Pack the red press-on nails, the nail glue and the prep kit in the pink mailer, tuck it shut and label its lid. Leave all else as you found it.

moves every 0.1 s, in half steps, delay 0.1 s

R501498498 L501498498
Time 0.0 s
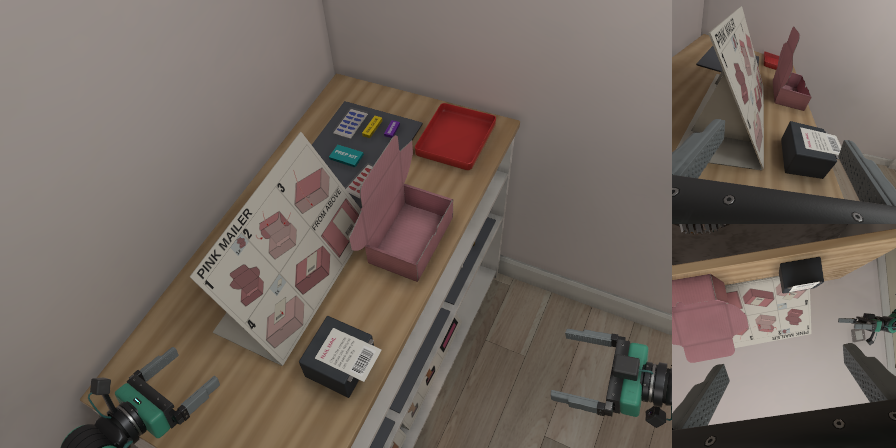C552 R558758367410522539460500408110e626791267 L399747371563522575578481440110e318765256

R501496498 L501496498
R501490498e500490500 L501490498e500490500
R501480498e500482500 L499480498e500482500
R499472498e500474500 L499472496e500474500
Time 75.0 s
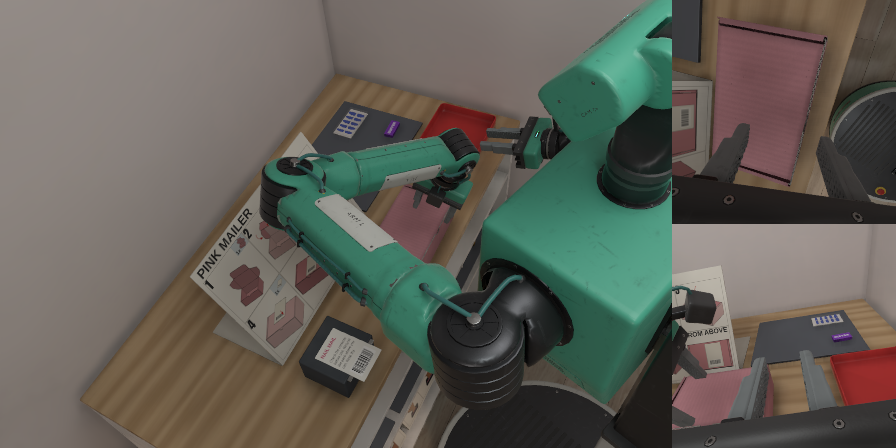C552 R544747494414524545546499589031e681711470 L513772466479597511586524454065e454681411

R481500464513492498500 L469478496508490491483
R462506431525482496500 L437460495516480482467
R451506414532478497500 L417452494520474478500
R451506414532480497500e471556485 L419454492518474476483
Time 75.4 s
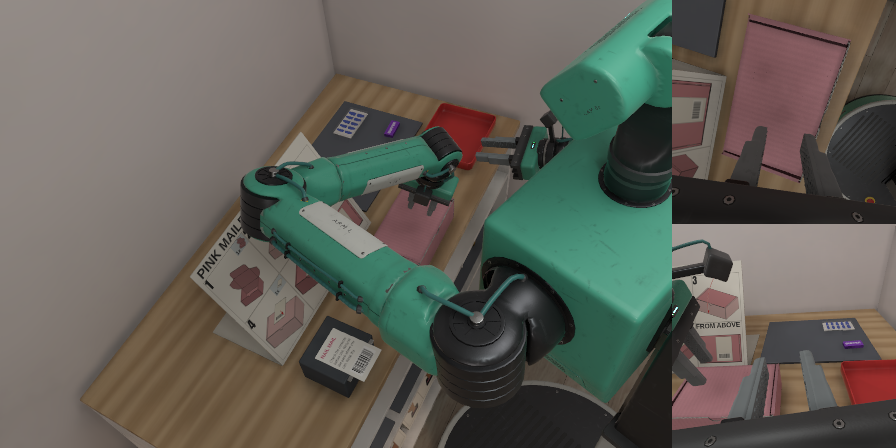C552 R538748483410519540537485592031e678719467 L502766465487597518592519467032e442679400

R454508416531480495500e468550491 L423452496518474476500
R457508419531478495500e466546494 L425452497517474478484
R457510419531478495500 L425452497517474478500
R455508418531480495500 L429456496517476481500
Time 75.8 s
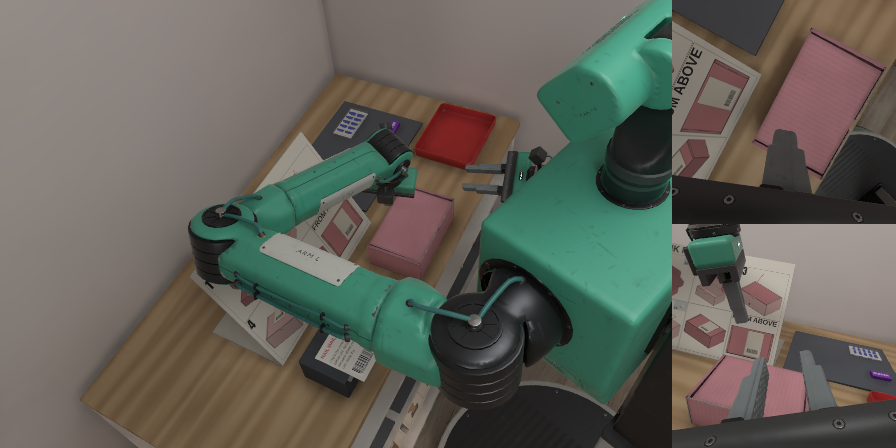C552 R528750466405514530523463590031e671730464 L486756465499596529599505487000e428677381

R455508418531480495500 L453472496512484487500
R457510416531478495500
R458510418531478495500
R457510419531478495500e443534516
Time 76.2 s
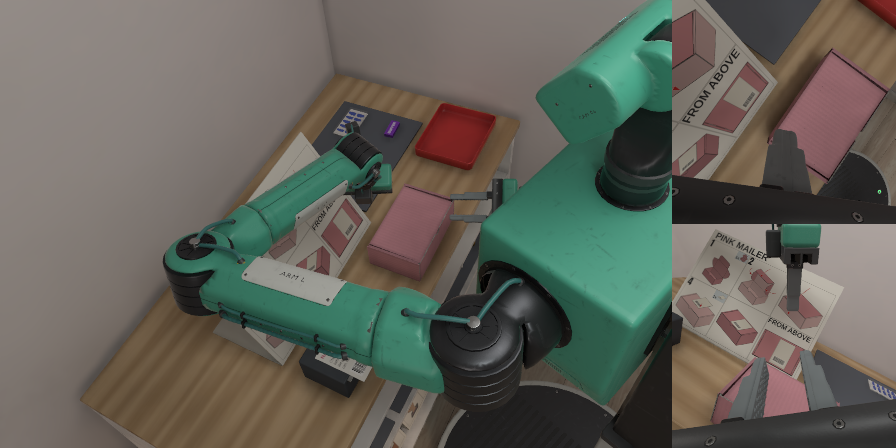C552 R520752451403512519510445583031e665737463 L480753464502594534600500494000e424677374

R455510418529478494500e439530521
R454510416531478495500e436530518
R457510416531480495500e433528515
R457512416531480495500e427528519
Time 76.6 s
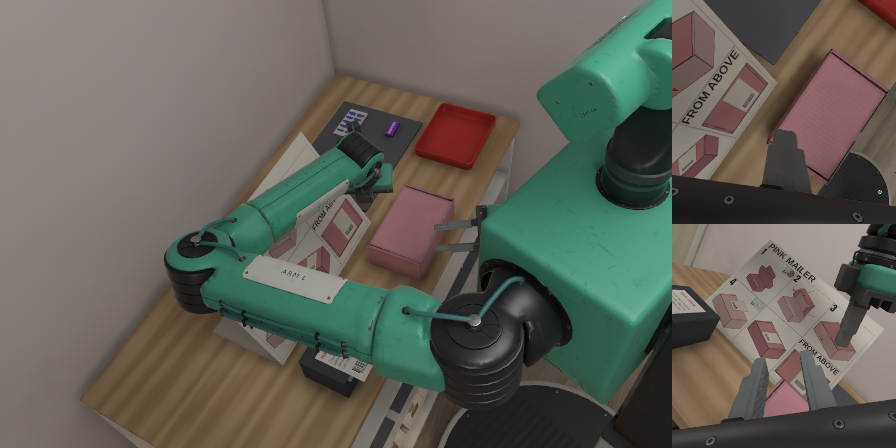C552 R511755433401512507496428569031e653744465 L480753464502594534600500494000e425677374

R458512417531478495500
R458512417531478495500
R457512416529478494500
R457512416529480494500
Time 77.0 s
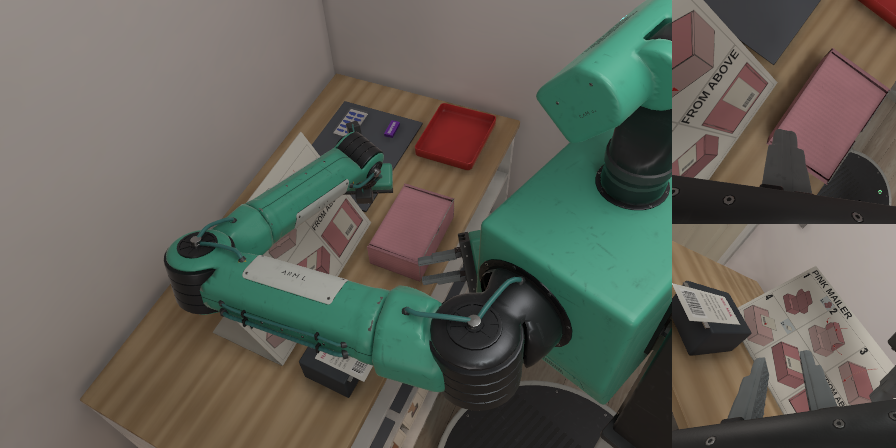C552 R501758414401515494484413547031e633751468 L480753464502594534600500494000e425677374

R458512420532478494500
R463514424531478495500e404504521
R466518433531480495500e409500518
R471528439527482494500e421500508
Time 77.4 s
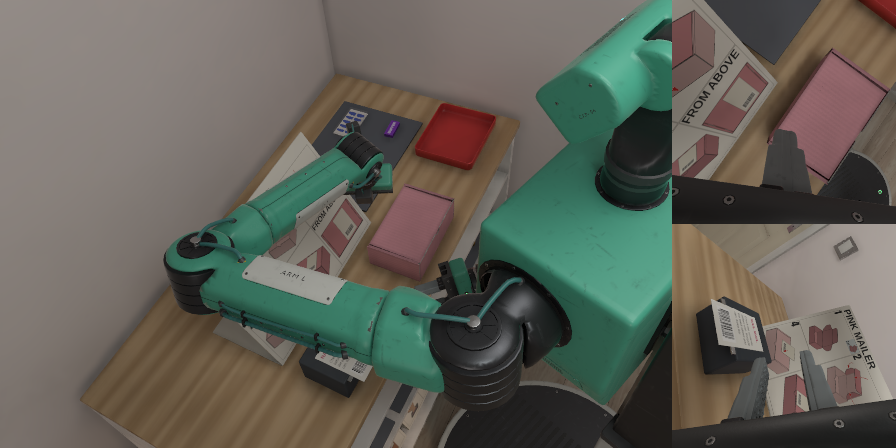C552 R492761398404521483475406523031e613753471 L480753464502594534600500494000e425677374

R479556455517488496500e458508487
R487578472e495520466
R496558486e508518473
R500520494e504506490
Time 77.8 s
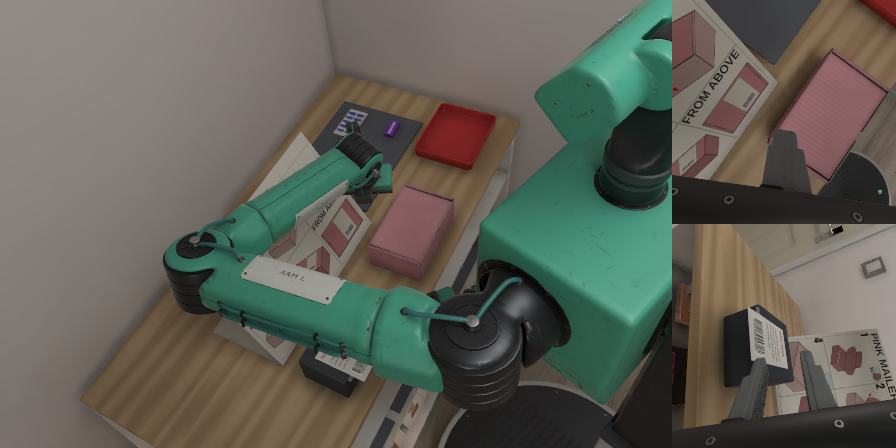C552 R489774391405524480473405515031e609756466 L480753464502594534600500494000e424677374

Re499498501
hold
hold
hold
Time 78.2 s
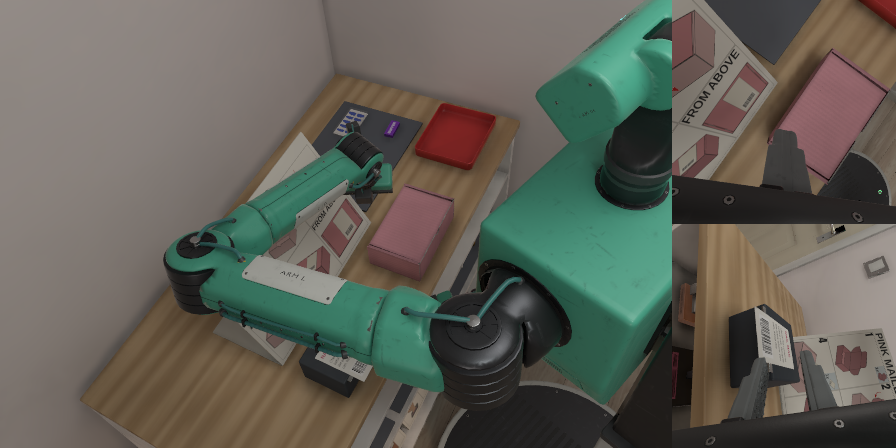C552 R489774391405524480473405515031e609756466 L480753464502594534600500494000e425677374

R503498500
L504496498
hold
L503498500
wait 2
R488516495
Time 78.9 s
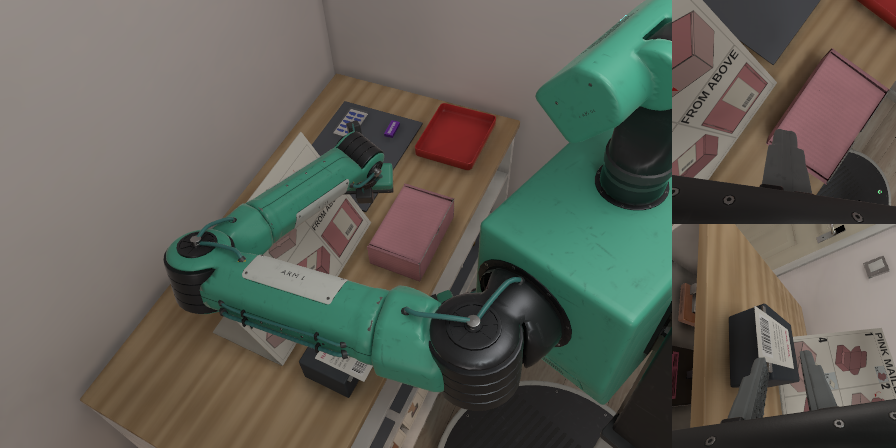C552 R489774391405524480473405515031e609756466 L480753464502594534600500494000e425677374

R475532492
R467538489
R465536491
R470528492
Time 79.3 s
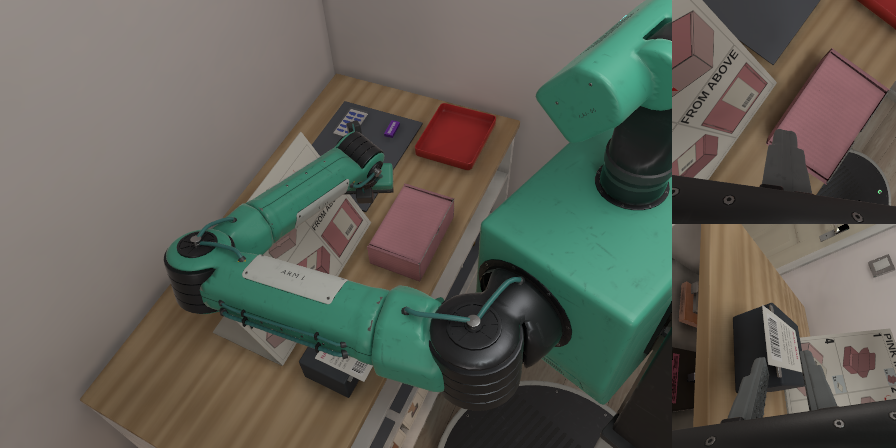C552 R484779390405524480473405515031e607758462 L480753464502594534600500494000e425677374

R473518492
R474510493
R476504494500502500484
R484494497
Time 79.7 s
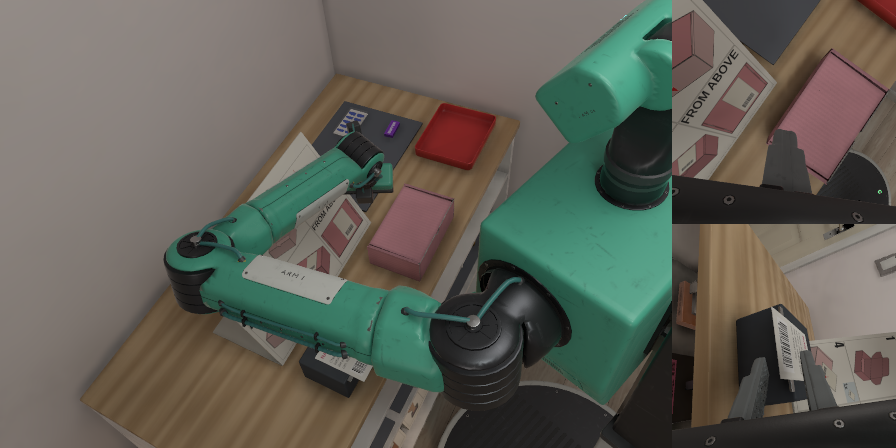C552 R478784388405524480473405515031e602760458 L480753464502594534600500494000e425677374

R496486499500500500500e484494512
hold
hold
R503498497
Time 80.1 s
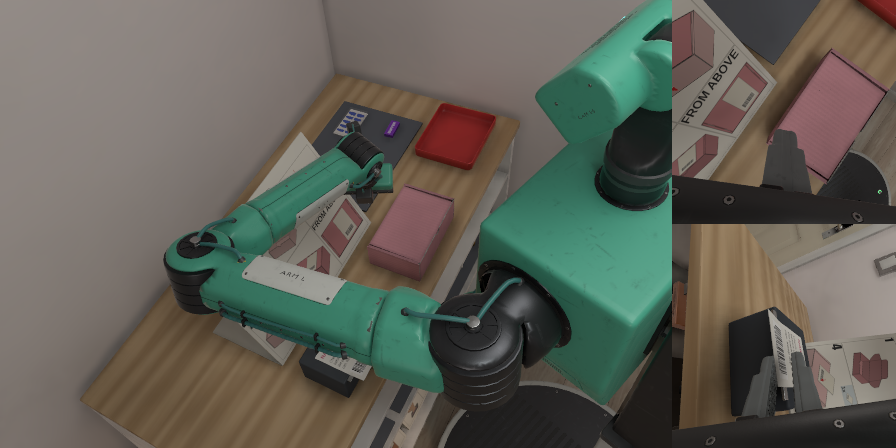C552 R476782388405524480473405515015e599760458 L480753464502594534600500494000e425677374

R503498497500500500485
R501498499
hold
hold
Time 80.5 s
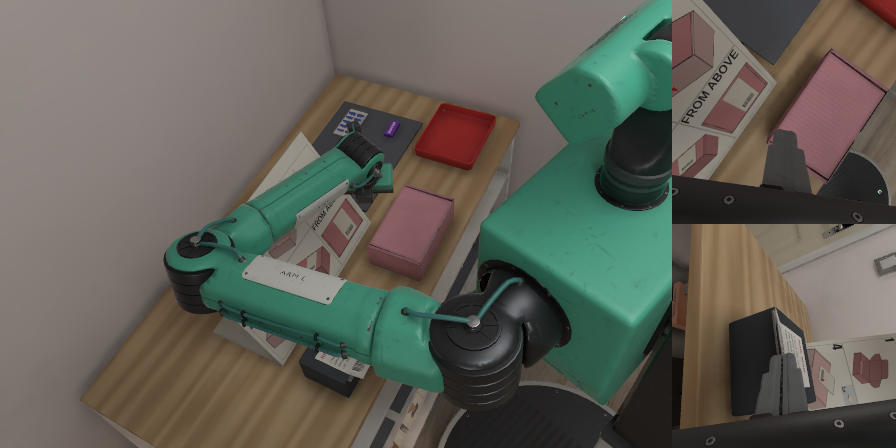C552 R476782388405524480473405515000e599760458 L480753464502594534600500494000e425677374

hold
hold
R500486500
R497474500
R495466503
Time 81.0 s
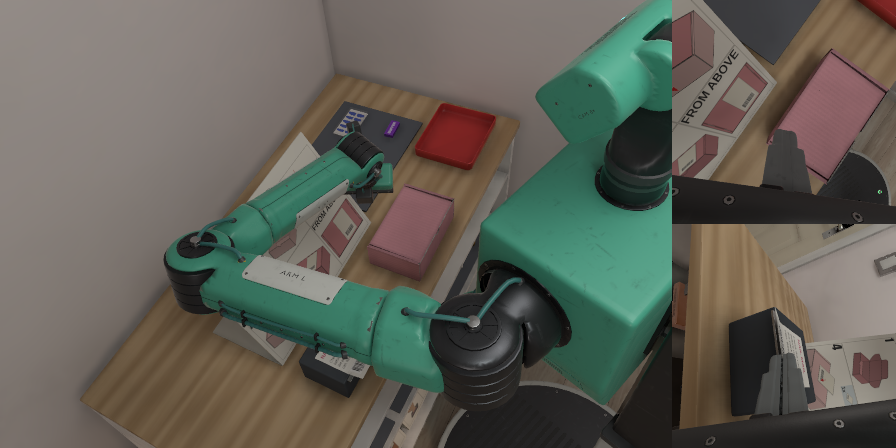C552 R476781388405524480473405515000e599760459 L480753464502594534600500494000e425677374

R495464503
R493460505
R490456505
R489454506
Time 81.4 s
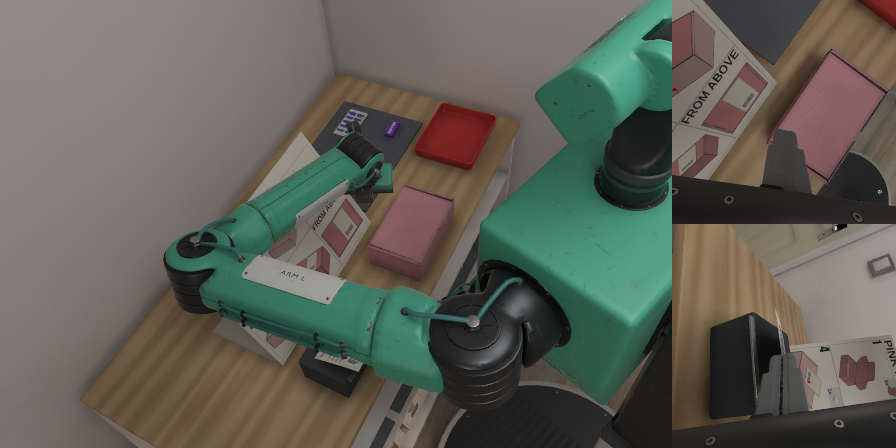C552 R474773389405524480473405515000e594757463 L480753464502594534600500494000e425677374

R492456512
R502462525
R511470542e508472545
R528484565500500503500e536468556
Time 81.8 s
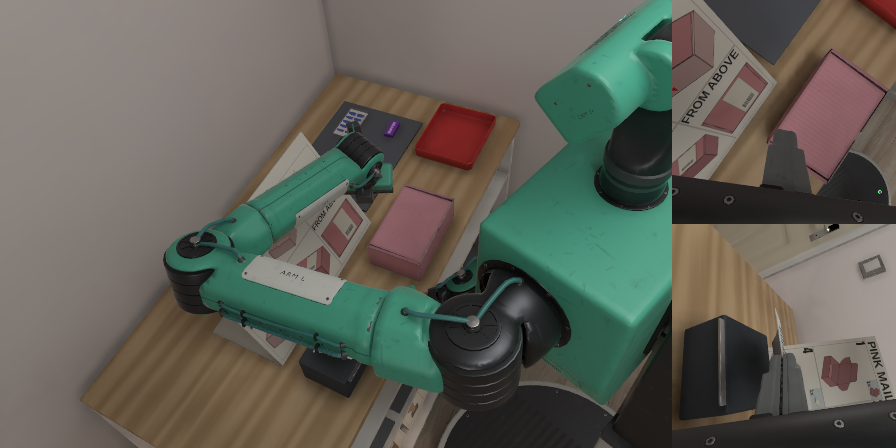C552 R473766392405524480473405515000e592754468 L480753464502594534600500494000e425677374

R542494583e563466561
R549500592501498501500e577464558
R551500593e582462552
R551502593e583460545
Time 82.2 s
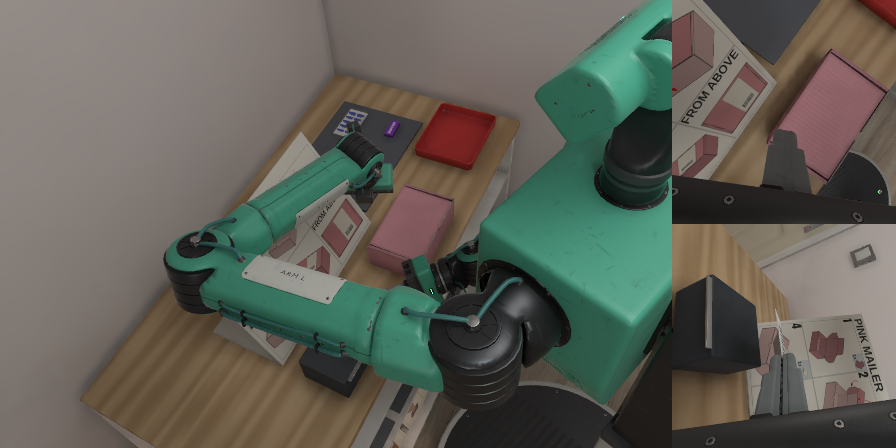C552 R480764408405523480473405515000e603747480 L480753464502594534600500494000e425677374

R549502592500500503500e583458536
R548500591e582460528
R549502592501500501500
R549502592
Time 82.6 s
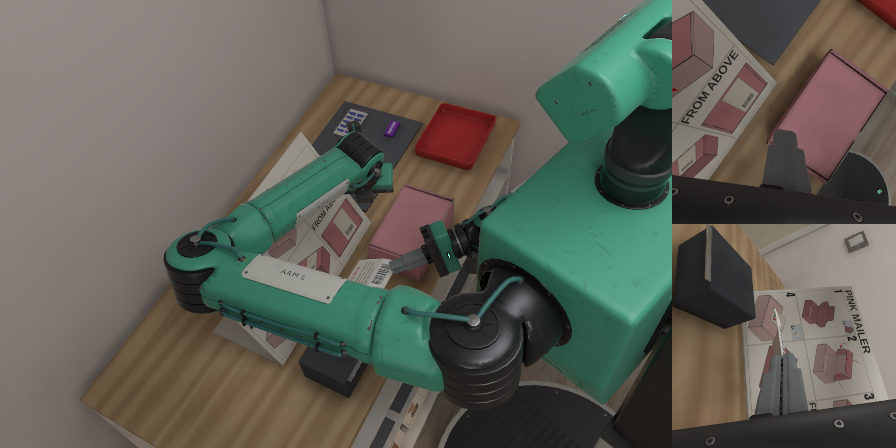C552 R491765431405522479474404514000e625736489 L480753464502594534600500494000e425677374

R549502592501498501500
R548502591
R549502592
R548500591501500501500
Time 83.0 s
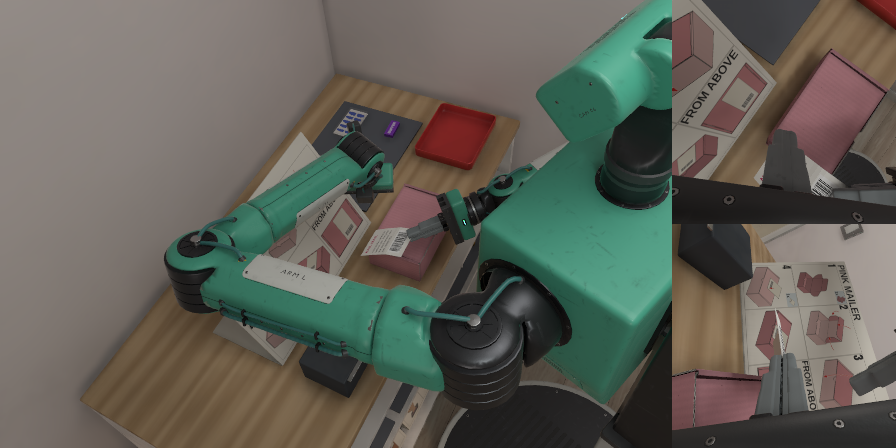C552 R500765449405522479475404513000e638731489 L480753465502594534600500494000e425677374

R548502591
R549502592
R545500585500500503500
R527498554
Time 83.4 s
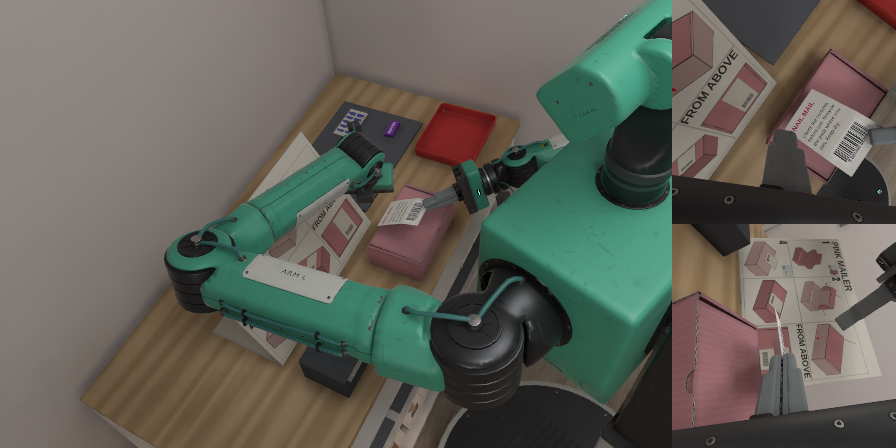C552 R511766471405522478475404513000e654727483 L480753465502594534600500494000e425677374

hold
R500498500
hold
R500502497
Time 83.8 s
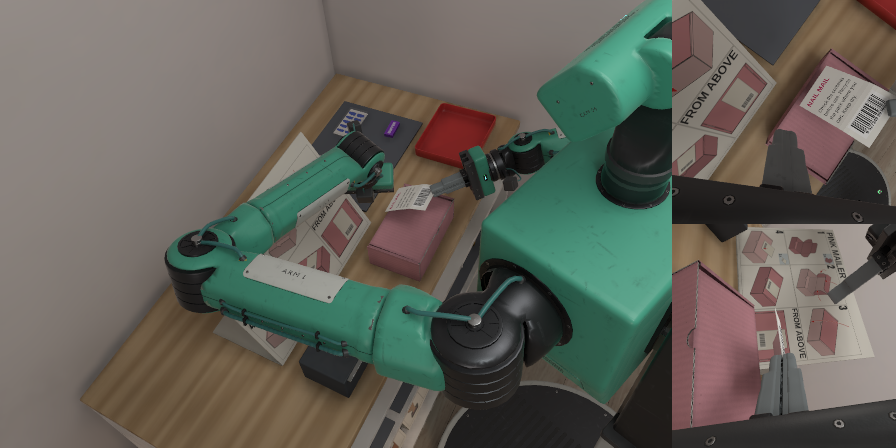C552 R513766476405521478476404513000e655727482 L480753465502594534600500494000e425677374

R501516496500502500500
R502530494 L504502501
R502534494 L524524524
R501528499 L547550550
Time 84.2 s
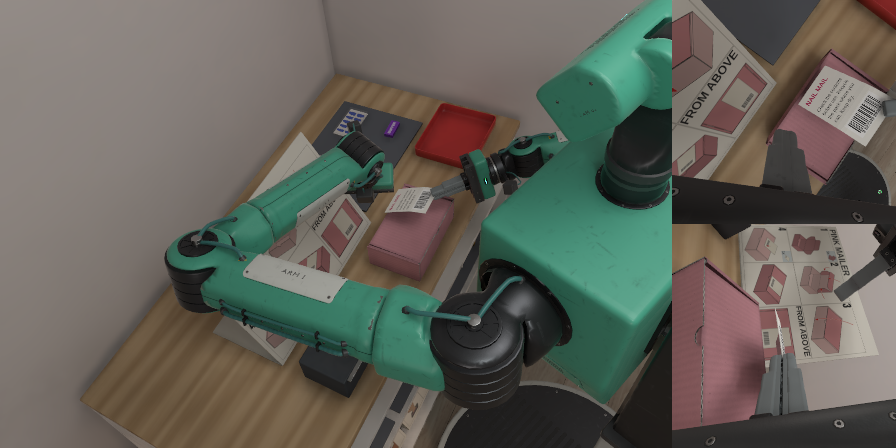C552 R514769475404521479476404513000e655730480 L481753465502594534600500494000e425677375

R501524499 L559564563e553542579
R501520499 L559564563
R502518494497500495500 L547566550
R505520494495500488500 L533568532
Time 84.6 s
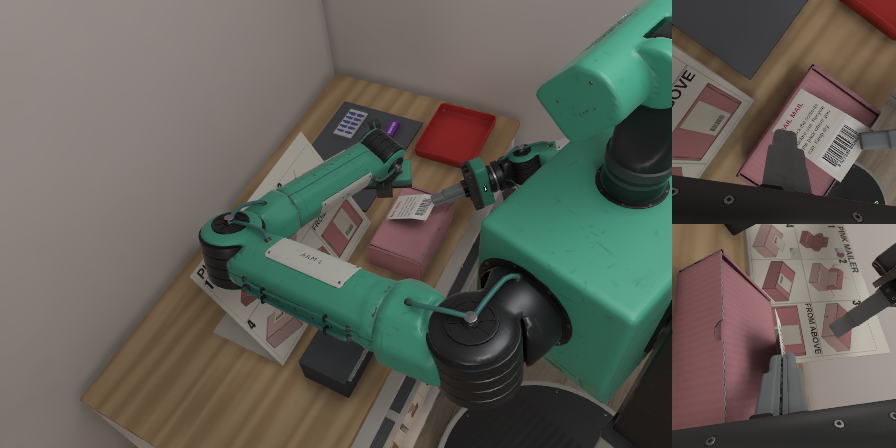C552 R514776475404521479476404514000e654733477 L493767479502594534600500494000e437688392

R505520494494500486500 L515572516
R505520494494500489500 L503570503
R505512494 L500552497
R504504496500500497500 L500530497
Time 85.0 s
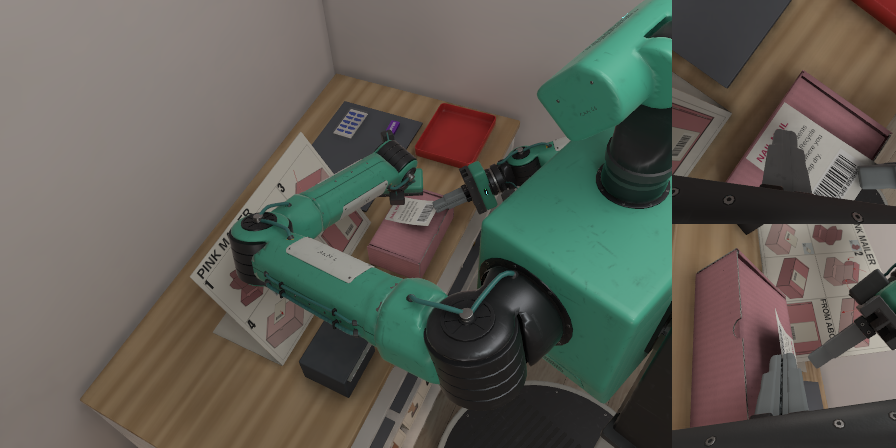C552 R515780474407528478468407518000e653730481 L496782482502594534600500494000e442697394

L501516499
L500512497
hold
hold
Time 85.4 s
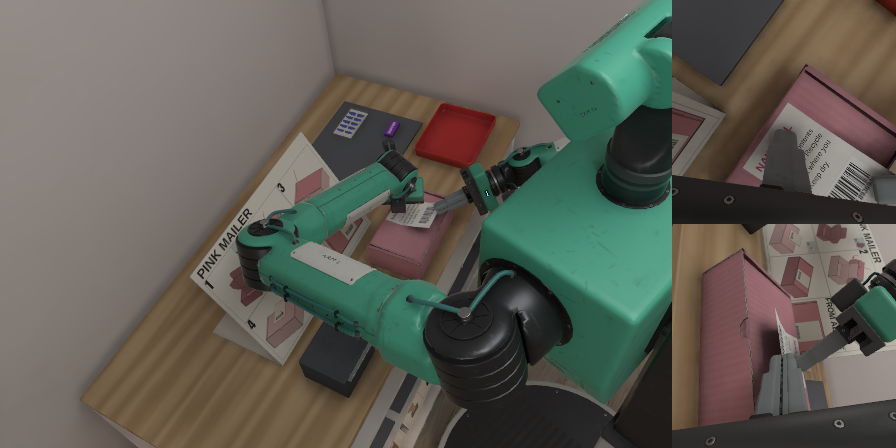C552 R516780474407528478467407518000e653730482 L496785482502594534600500494000e442699394

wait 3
R497498497
hold
L500500497
R500498497
R500498497500500500513
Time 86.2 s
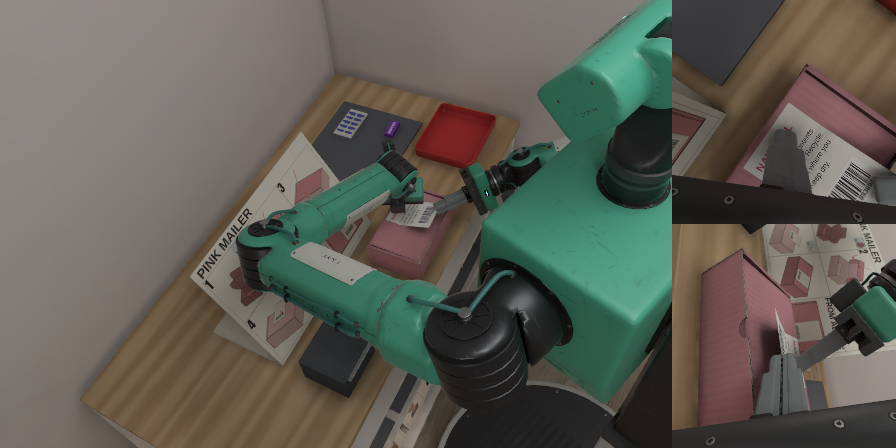C552 R515780474407529478467407518000e653730482 L496785482502594534600500494000e442699394

hold
hold
hold
R503498497
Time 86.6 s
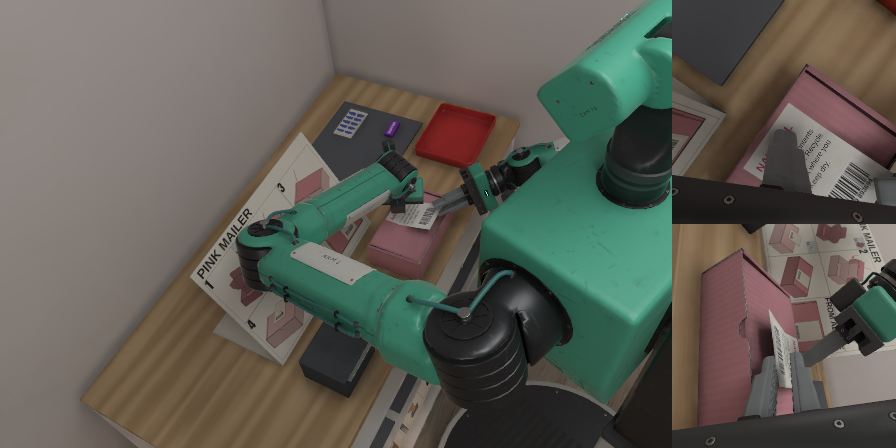C552 R515780474407528478467407518013e653730482 L496785482502594534600500494000e442699394

R517492502
R534486506500500500512
R553482510
R563480510500500500537 L500498497
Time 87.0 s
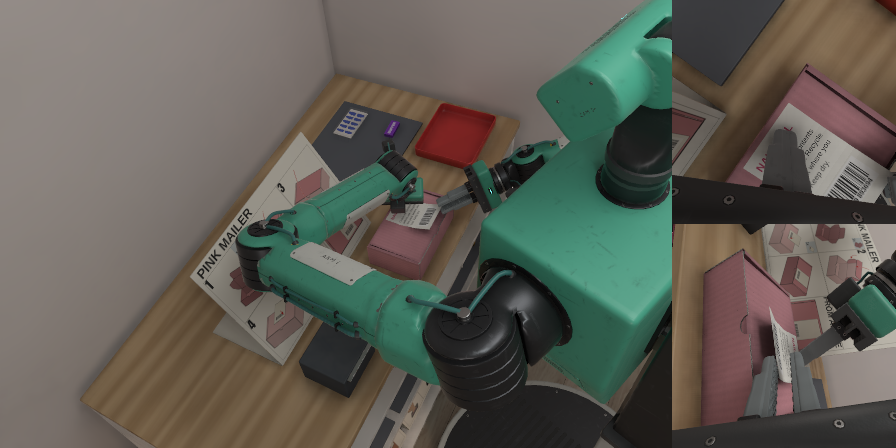C552 R519779475407529478467407518013e656728481 L496785482502594534600500494000e442699394

R573476514 L502488494e499488504
R583470515500500500540 L509478492
R589460517500500500540 L531478480
R583456515501500501539 L552492469
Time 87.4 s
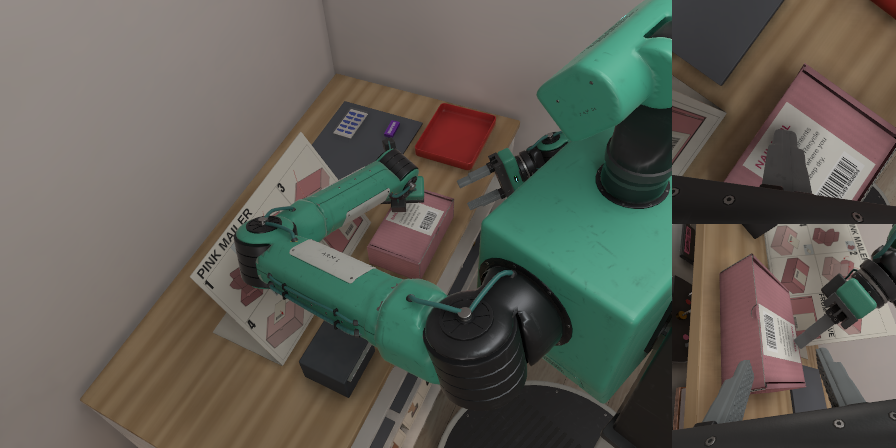C552 R534774479407529478467407518071e669719478 L496783482502594534600500494000e442697395

R550468507 L542508473
L520520486
R499498499 L504520496
L500510497
